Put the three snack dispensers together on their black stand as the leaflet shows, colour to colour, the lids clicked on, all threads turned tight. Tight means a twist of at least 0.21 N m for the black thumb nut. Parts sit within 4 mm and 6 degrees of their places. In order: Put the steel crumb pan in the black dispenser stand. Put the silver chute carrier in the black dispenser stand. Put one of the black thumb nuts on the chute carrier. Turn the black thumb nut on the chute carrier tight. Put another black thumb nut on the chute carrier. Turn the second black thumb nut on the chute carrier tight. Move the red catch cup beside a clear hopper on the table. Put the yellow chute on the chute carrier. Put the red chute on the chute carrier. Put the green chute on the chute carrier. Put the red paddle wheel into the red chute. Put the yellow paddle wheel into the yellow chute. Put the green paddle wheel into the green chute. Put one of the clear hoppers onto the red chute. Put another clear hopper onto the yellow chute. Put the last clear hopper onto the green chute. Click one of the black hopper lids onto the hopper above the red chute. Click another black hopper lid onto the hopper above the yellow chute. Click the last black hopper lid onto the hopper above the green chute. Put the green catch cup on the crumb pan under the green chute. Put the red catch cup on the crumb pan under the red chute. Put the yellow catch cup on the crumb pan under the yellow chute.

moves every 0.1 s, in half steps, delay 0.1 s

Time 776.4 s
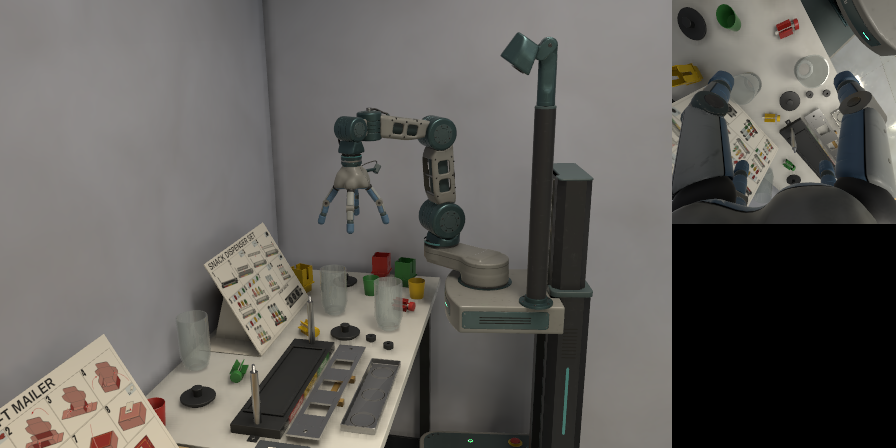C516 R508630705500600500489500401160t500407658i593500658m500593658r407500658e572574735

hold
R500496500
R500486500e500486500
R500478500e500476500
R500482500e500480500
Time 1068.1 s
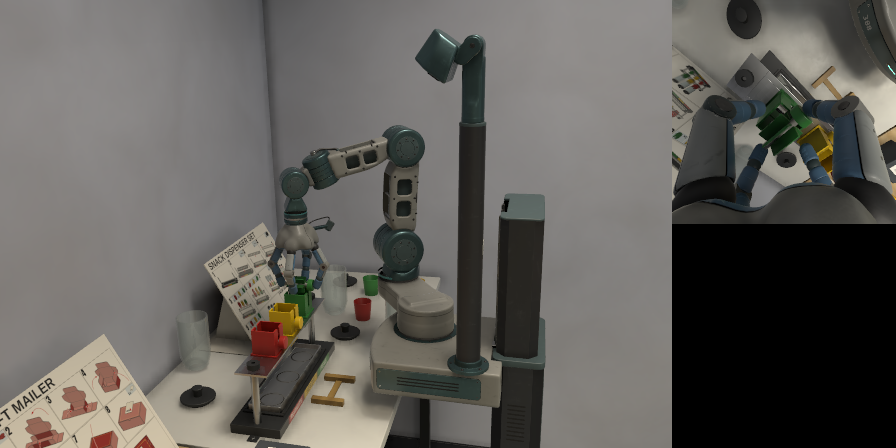C516 R471655645500600500473500404072t500455658i546500659m500546658r453500658e539570659

R501536502
R500536500
R502532499
R502528499
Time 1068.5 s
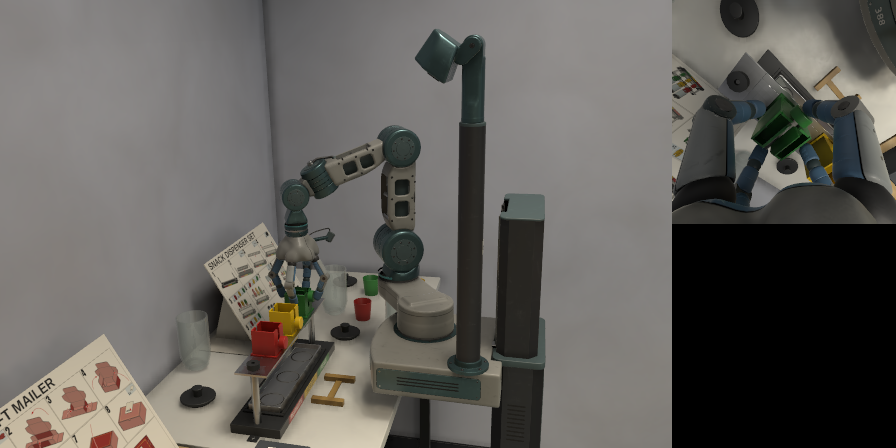C516 R471662645500600500473500404072t500455658i546500659m500546658r453500658e537570658

R500522500
R498514501
R500508500
hold
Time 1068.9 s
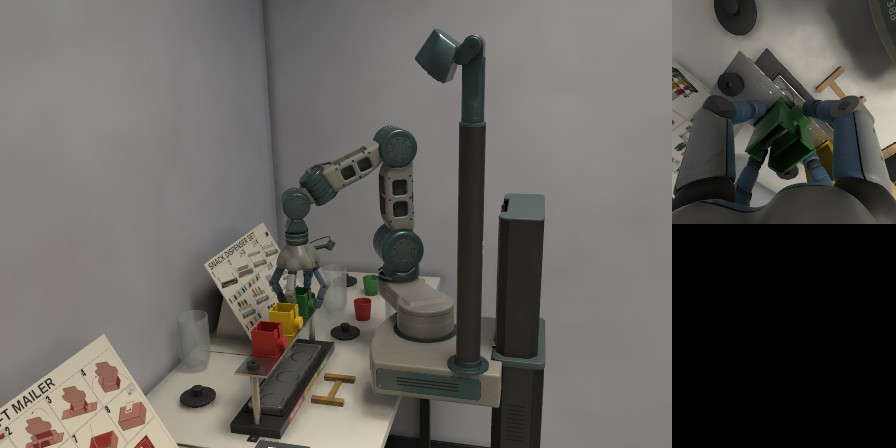C516 R471667645500600500473500404072t500455658i546500659m500546658r453500658e535570658

hold
Ri508500500r492500500
Ri510500501r490500501
hold
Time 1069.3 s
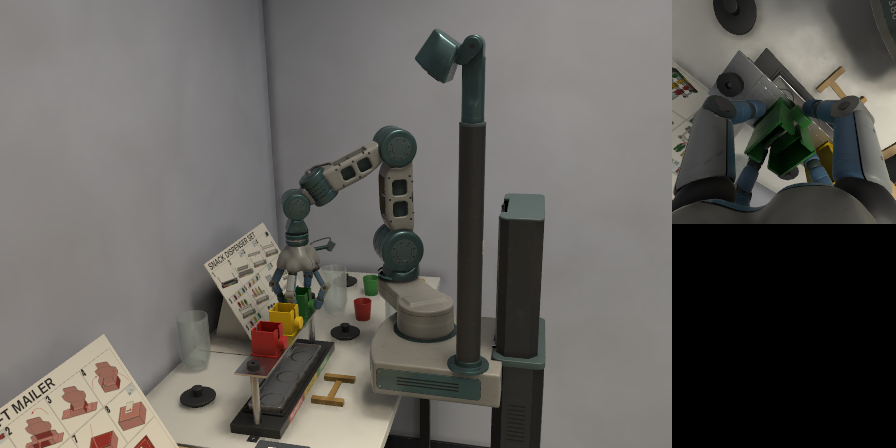C516 R471667645500600500473500404072t500455658i549500659m500546658r450500658e535570658

Ri507500500r493500500
Ri504500499r497500499
hold
Ri501500499r500500499
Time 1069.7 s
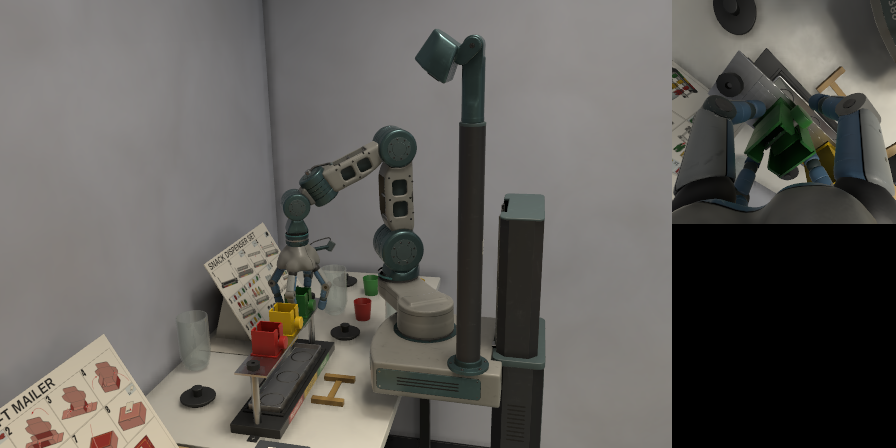C516 R471667645500600500473500404072t500455658i558500659m500546658r442500658e535570658

hold
Ri500500499
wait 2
R500492500t500486500i502500500m500514500r498500500
R500484500
R500472500
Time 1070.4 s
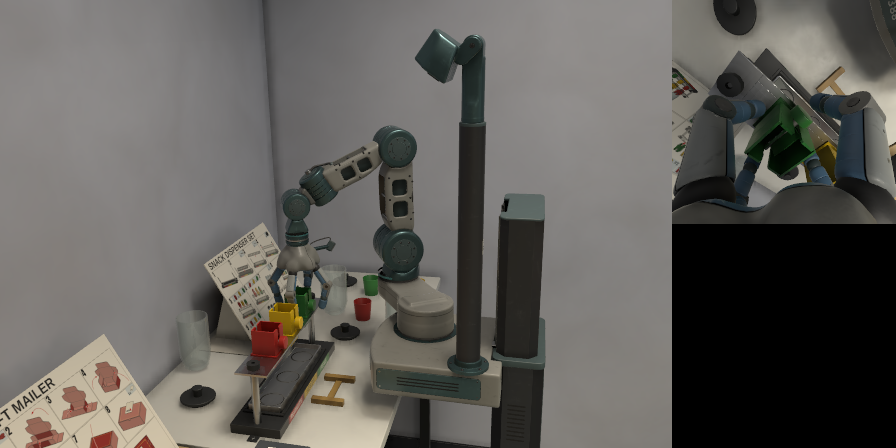C516 R471667645500600500473500404077t500452658i558500657m500548658r442500658e535570658

R500460500
R500442500
R498434501
R484440502500504500500
